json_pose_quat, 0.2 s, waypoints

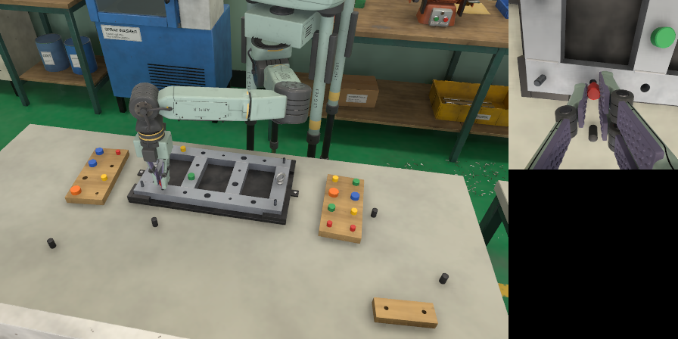R 747 -78 76, 0 0 -100, -39 92 0, 12. Base. Camera 1337 519 806, -67 -35 -66, -47 88 1
{"arm": {"position": [0.747, -0.078, 0.076], "rotation": [0.001, 0.200, -0.980, 0.001], "gripper": 0.012}, "base": [0.000, 0.000, 0.000]}

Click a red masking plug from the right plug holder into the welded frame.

{"arm": {"position": [0.748, -0.078, 0.057], "rotation": [-0.001, 0.200, -0.980, 0.001], "gripper": 0.000}, "base": [0.000, 0.001, 0.000]}
